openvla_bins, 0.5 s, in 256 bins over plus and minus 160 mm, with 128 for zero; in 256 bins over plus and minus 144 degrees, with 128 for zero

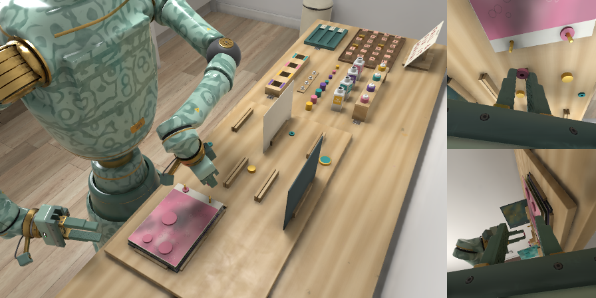R -304 196 868, 99 14 0, -10 68 73, 40. L -35 79 958, 31 54 78, -54 -58 61, 16. Base. Camera 813, -3 -73 -69

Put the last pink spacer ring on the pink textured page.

128 128 128 128 128 128 92 117 150 116 128 130 130 31 128 128 128
